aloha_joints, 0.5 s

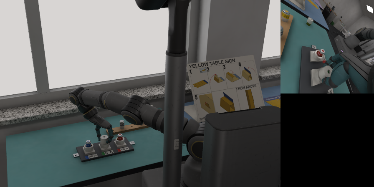R joints -52 71 -34 36 20 114 161, 429 284 54, 1 -1 -100, -63 -78 0, 23, tips 2 21 103, 20 55 105, 1 59 105. Torso joints 493. Base. Camera -775 436 792, 89 -23 -40, -25 -97 -1
[-0.909, 1.236, -0.587, 0.622, 0.346, 1.984, 2.802, 0.28, 0.002, 0.021, 0.103, 0.020, 0.055, 0.105, 0.001, 0.059, 0.105, 0.493, 0.000, 0.000, 0.000]

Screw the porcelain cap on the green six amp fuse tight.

[-0.923, 1.236, -0.608, 0.632, 0.349, 1.978, 2.772, 0.09, 0.023, 0.062, 0.082, 0.017, 0.036, 0.097, 0.004, 0.037, 0.095, 0.494, 0.000, 0.000, 0.000]
